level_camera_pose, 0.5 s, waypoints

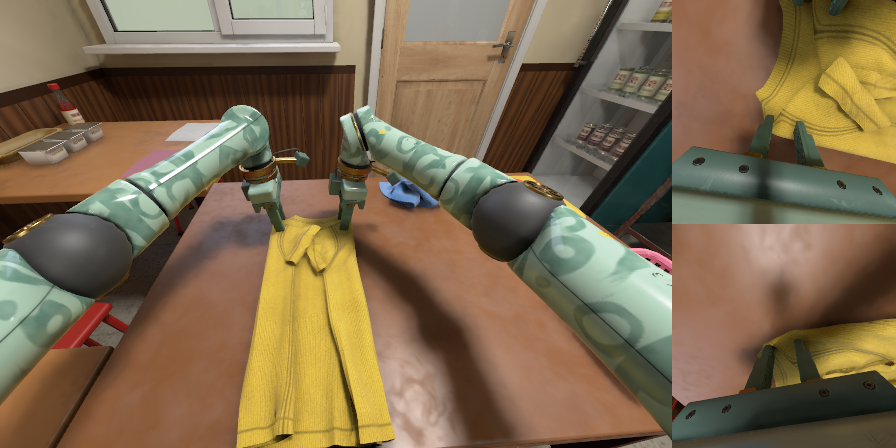R 17 373 458, -14 99 -1, 11 0 -99, 29. L -131 366 446, 13 99 4, 11 2 -99, 29. Base. Head -6 40. Camera 391, 0 64 77, 100 0 0
R504593364486599499511500401029 L467592361513599504511502401029 B500500500 E500500

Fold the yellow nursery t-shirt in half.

R504594364486599499511500401026 L467593361513599504511502401025
